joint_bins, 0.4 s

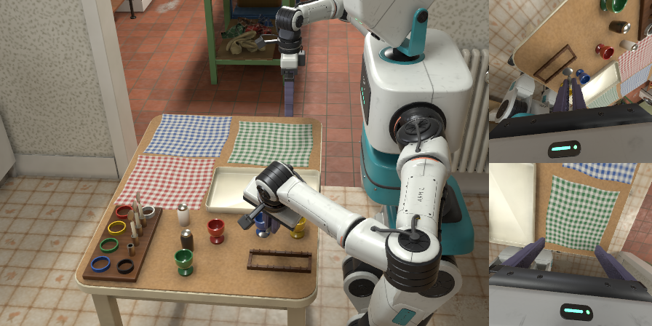R joints 92 74 -79 130 99 -99 57, 331 -298 169, 0 0 -100, 0 -100 0, 128. L joints 69 81 -70 126 -74 68 -80, 359 222 128, 6 -49 -87, 84 -44 31, 8. Torso joints 364. Base. Camera 294 1223 1017, 10 -81 -58, -99 -9 -5

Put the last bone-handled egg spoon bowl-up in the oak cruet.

128 128 128 128 128 128 128 255 138 102 134 116 99 147 106 10 128 128 128 128
